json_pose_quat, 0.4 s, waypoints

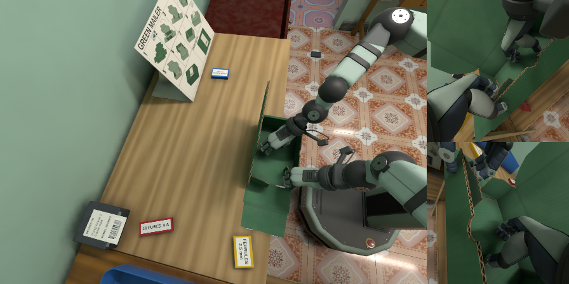R 564 -6 814, 1 1 -100, 81 58 1, 49, tips 11 9 104, 17 70 105, 3 70 105, -11 71 103. L 496 102 859, -1 1 -100, -100 -1 1, 13, tips 13 -29 103, 17 -56 104, 2 -53 106, -10 -54 102. Base. Camera 671 290 1510, 16 -37 -92, -97 -23 -7
{"right": {"position": [0.564, -0.006, 0.814], "rotation": [0.001, 0.457, 0.889, 0.006], "gripper": 0.049, "thumb": [0.011, 0.009, 0.104], "index": [0.017, 0.070, 0.105], "middle": [0.003, 0.070, 0.105], "ring": [-0.011, 0.071, 0.103]}, "left": {"position": [0.496, 0.102, 0.859], "rotation": [0.000, 0.711, -0.703, -0.005], "gripper": 0.013, "thumb": [0.013, -0.029, 0.103], "index": [0.017, -0.056, 0.104], "middle": [0.002, -0.053, 0.106], "ring": [-0.010, -0.054, 0.102]}, "base": [0.000, 0.000, 0.000]}

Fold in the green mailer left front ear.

{"right": {"position": [0.561, -0.009, 0.800], "rotation": [0.000, 0.456, 0.890, 0.003], "gripper": 0.048, "thumb": [0.013, 0.010, 0.105], "ring": [-0.011, 0.072, 0.103]}, "left": {"position": [0.504, 0.133, 0.857], "rotation": [-0.006, 0.744, -0.668, 0.000], "gripper": 0.057, "thumb": [0.013, -0.004, 0.104], "index": [0.018, -0.079, 0.105], "middle": [0.003, -0.071, 0.105], "ring": [-0.010, -0.071, 0.102]}}
